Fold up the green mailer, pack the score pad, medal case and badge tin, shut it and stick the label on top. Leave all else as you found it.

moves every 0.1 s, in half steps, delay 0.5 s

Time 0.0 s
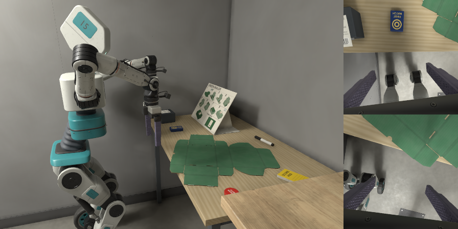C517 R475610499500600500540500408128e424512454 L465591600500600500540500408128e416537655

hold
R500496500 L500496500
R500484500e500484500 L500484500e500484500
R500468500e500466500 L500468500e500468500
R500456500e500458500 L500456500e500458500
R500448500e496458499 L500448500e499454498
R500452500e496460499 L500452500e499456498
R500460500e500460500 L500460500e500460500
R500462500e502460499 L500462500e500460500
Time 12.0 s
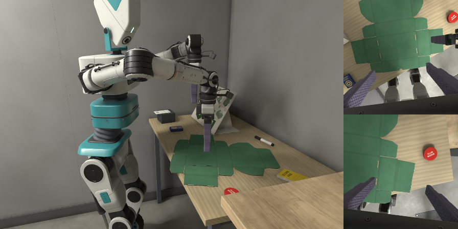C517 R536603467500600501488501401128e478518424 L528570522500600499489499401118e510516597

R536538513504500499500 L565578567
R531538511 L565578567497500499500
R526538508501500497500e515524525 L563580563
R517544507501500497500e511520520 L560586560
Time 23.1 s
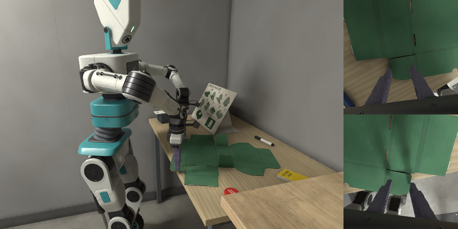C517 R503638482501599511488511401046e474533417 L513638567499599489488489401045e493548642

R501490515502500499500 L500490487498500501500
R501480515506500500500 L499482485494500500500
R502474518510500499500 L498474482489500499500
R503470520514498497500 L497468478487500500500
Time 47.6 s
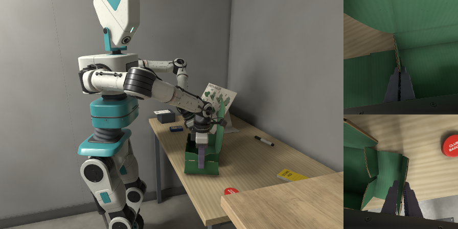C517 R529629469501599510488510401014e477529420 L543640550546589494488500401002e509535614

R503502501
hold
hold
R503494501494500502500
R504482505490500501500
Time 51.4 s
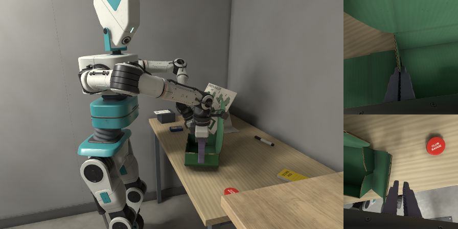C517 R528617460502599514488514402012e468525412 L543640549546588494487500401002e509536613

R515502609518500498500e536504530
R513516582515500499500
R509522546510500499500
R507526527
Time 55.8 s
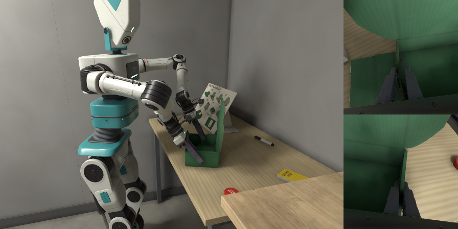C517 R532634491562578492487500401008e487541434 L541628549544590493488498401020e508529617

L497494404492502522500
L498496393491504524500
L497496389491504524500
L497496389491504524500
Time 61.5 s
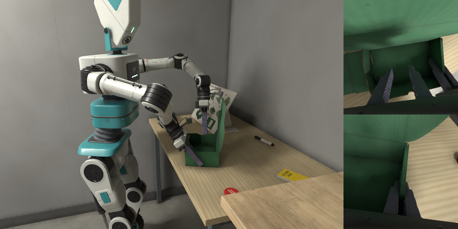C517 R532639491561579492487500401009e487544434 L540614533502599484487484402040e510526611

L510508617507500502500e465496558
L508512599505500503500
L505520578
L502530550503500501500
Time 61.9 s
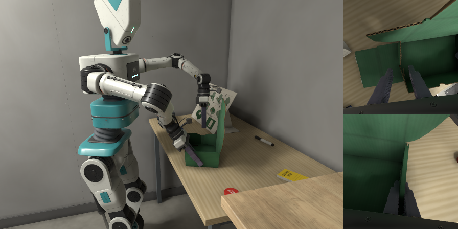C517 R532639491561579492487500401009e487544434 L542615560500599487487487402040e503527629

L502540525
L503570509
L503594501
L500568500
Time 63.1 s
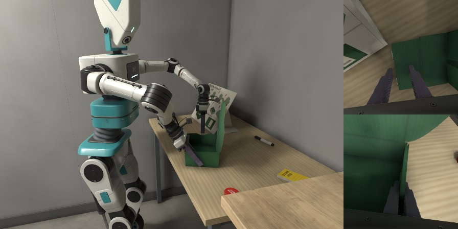C517 R532639491561579492487500401009e487544434 L544635586499600491487491401040e497536640

L498500501
hold
hold
L499518498
L501534497
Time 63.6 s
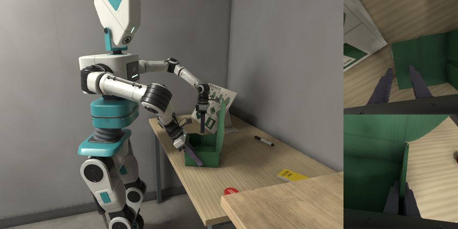C517 R532638491561579492487500401009e487544434 L544634585499600491487491401040e496535640

L501534497
L499524498e506506492
L499516496
R501500502 L499508492
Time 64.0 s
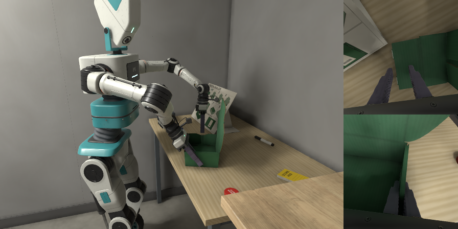C517 R532638491561579492487500401009e487544434 L544634586499600491487491401040e496535640

R499500504 L499504490
R501500508 L497504484
R501500510 L498502482
R502500512 L497500480
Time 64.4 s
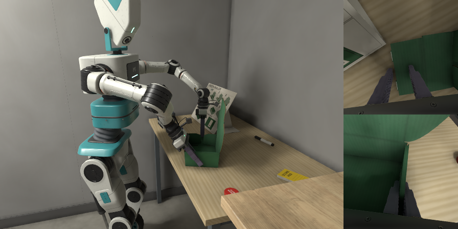C517 R532638491561579492487500401009e487544434 L544641585499600491487491401040e498538638

L496496482
L496490482
L497476480
L496464476492500501500
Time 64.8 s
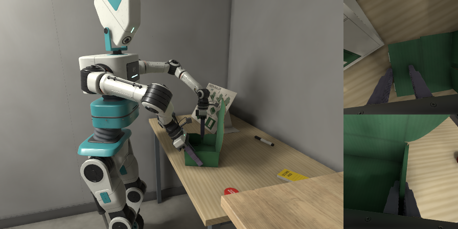C517 R532639492561579491487499401009e487544434 L544642584499600493488493401041e499538636

L494458470490500501500
R502500512e505498509 L495460466488502502500
R501500508e504496507 L493464460
R501500508 L494474464
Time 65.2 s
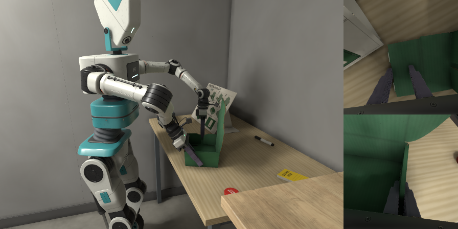C517 R532639492561579491487499401009e487545434 L544639584499600494488494401042e499537637

R501500504 L496500495
R501500502 L501528527
L503550539
L503554528
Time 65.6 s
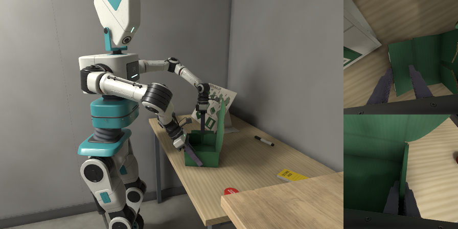C517 R532638491561579491487499401009e487544435 L543631580499600490487490401041e498533638

L501542515
L500526500
R501500502 L499512490e509498489
R501500504 L497504486e509494489
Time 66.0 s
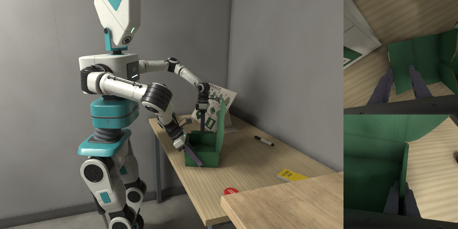C517 R532639491561579492487500401009e487544434 L544635584498599488487488402040e497536640

R501500508 L498502482e506500492
R501500510 L497500480
R502498512 L497490478496500501500
L496480476492500501500
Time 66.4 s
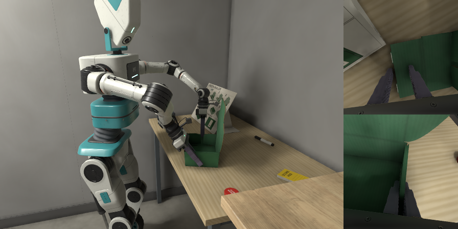C517 R532639492561579492487500401009e487544434 L544641585498599488487488402040e497539639

R501498510 L496468474490500501500
R501500508 L494462468490502501500
R500500506 L494464462490502501500
R502500506 L493468460490500501500
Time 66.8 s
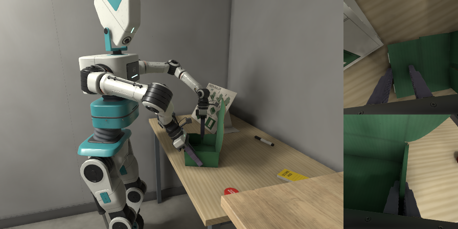C517 R532639492561579492487499401009e487544435 L544641584499599490488490401042e498538638

L492474458
R503500508 L492480456494500502485
L494486464500500500500
R499498504 L495492472504500499474
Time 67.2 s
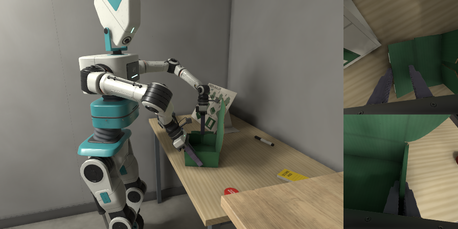C517 R531639491561579491487499401009e487544434 L543633581498599486488486402041e497535639

R499498503 L497502486506500500500
L499510498508500499500
hold
L498502501
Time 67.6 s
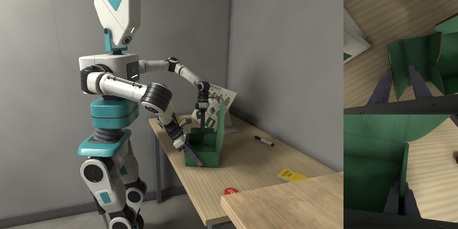C517 R532639491561579492487500401009e487544434 L542628573498599485488485402040e499534637

hold
L500502500500500500485
hold
hold
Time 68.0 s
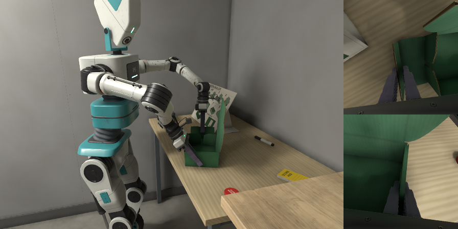C517 R532638491561579492487500401009e487544434 L542629572499599490488490401014e501533634

L499500498
hold
hold
hold
hold
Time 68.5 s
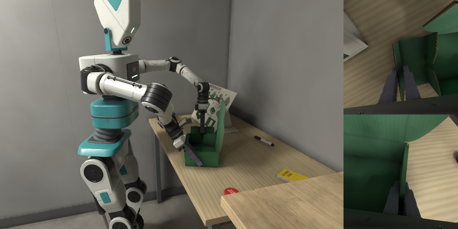C517 R532638491561579492487500401009e487544434 L542629572499599490488490401004e501533634

L499490496504500501500
L499478492508500499500
L499466485512500498500
L498458482512500498500e515468470
L497454472512500498500
L494456464513500500500
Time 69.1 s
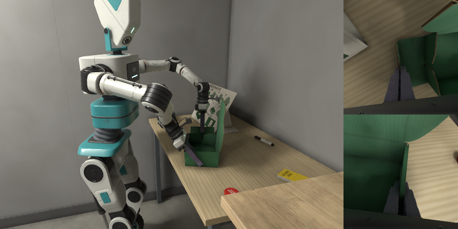C517 R532638491561579492487500401009e487544434 L542629572499599490488490401002e501533633

L492458452518500498500
L492460439524500496500
L492470425528500497500
L491482423530502496511
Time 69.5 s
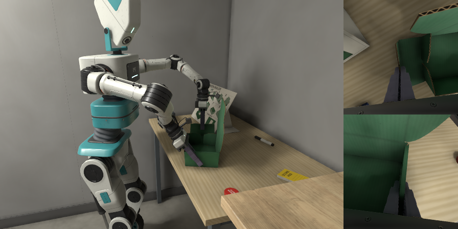C517 R532638491561579492487500401009e487544434 L541621568500600499488499401002e504526627

L492492452518500498500
L497498484504500501500
L500500500
hold
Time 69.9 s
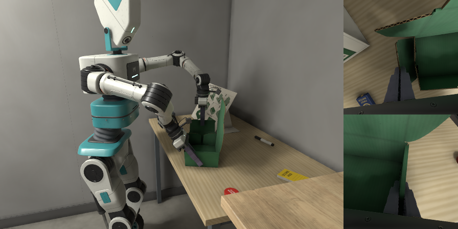C517 R532638491561579492487500401009e487544434 L540612557502599516488516402002e510521607

hold
L501500502498500501507
L501498510492500501500
L504496524485500501500
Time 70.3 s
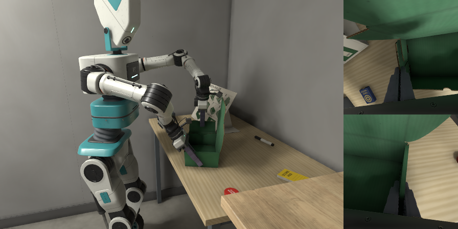C517 R531638491561579493487500401009e487544434 L539611548503596528488528405003e511521596

L506490551478500503500
L509484577474500504500e471492622
L511486595473500503500e457496630
L512494599473500503492e448506623
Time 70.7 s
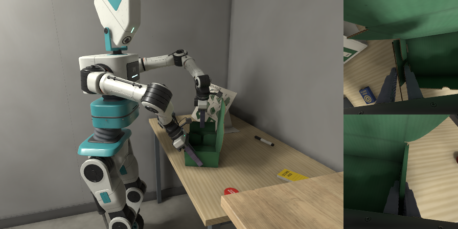C517 R532638491561579492487500401009e487544434 L539611549503596526488526404020e511521599

L511510589476500504500e448524604
L510524573478500503500e455530579
L505544545482500504500
L502554518486500503500
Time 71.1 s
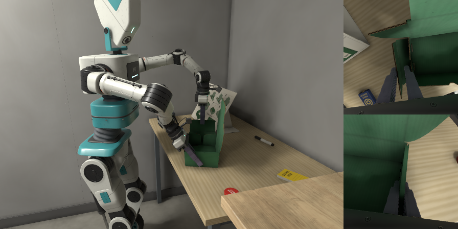C517 R532638491561579492487500401009e487544434 L541608562501600509487509401020e505520623

L501538504
hold
hold
hold
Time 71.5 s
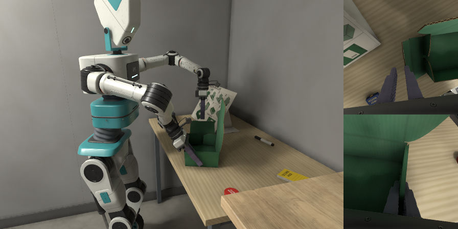C517 R532638491561579492487500401009e487544434 L543611580499600491487491401020e495526641

hold
hold
L497502480496500499513
L493502460492498501540
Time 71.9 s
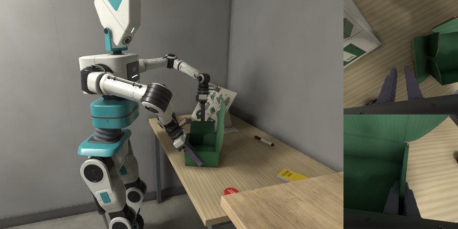C517 R532638491561579492487500401009e487544434 L543618581498599486487486402019e495528642

L492494452486498503540
L495488447482500502540
L491496429482500502540
L488508409482500502540e523514469
L490516427486500503540e520514472
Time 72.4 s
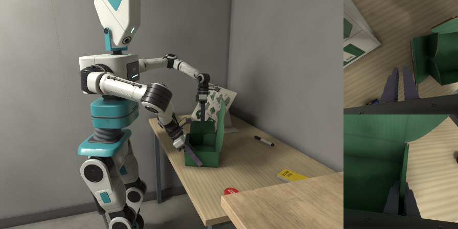C517 R532638491561579492487500401009e487544434 L542618578498599484487484402012e496529641

L494520458490500501535e511516484
L497524472e510512486
L497526473
L495522468506500500500
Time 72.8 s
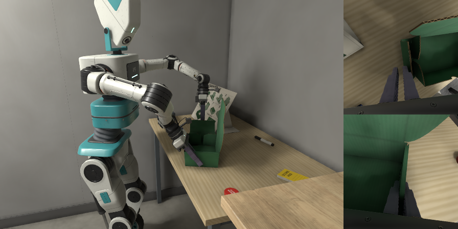C517 R532638491561579492487500401009e487544434 L541617564497596472488472405028e498531637

L496514463512500498470
L496512470515500493500
L497514480518500484469
L499522492521498474500
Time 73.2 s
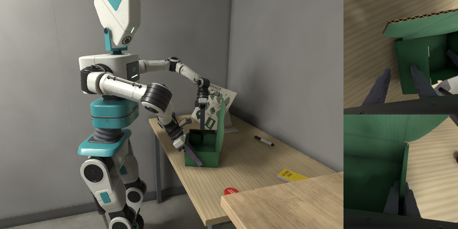C517 R531638491561579492487500401009e487544434 L539621554496594466489466407066e501534634

L500528500522498465500
L502530506520496459478
L500528506518494458488
L501528508511494458500
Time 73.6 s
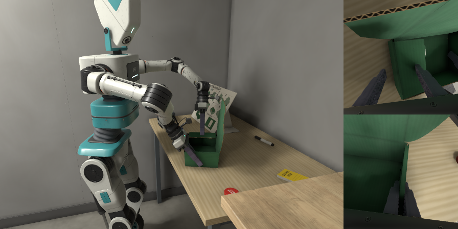C517 R532639491561579492487500401009e487544434 L539624547498596473488472405074e504533627

L501526508506496460494
L501524510500498462500
L501524510497498465490
L501520515499498477490
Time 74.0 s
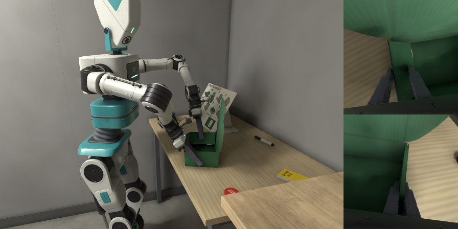C517 R532638491561579492487500401009e487544434 L539630547527596490486493401031e508529617

L501514515499500492491
L501512515501500502491
L501510508501500504494
L500510506503498503495
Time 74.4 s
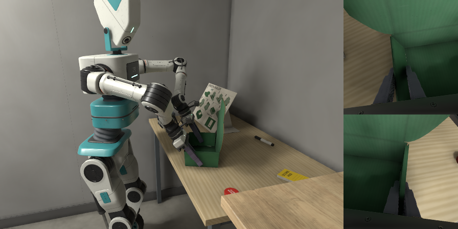C517 R531638491561579492487500401009e487544434 L539634548555583493487500401021e509538615

hold
L500508506
hold
hold
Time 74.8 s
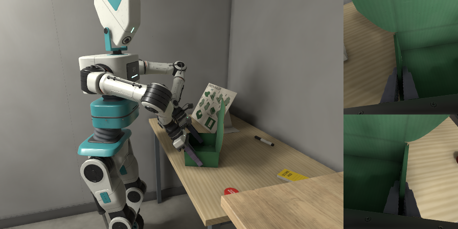C517 R531638491561579492487500401009e487544434 L539635550562578491487499401009e508539616

hold
hold
R502498499500500500518
hold
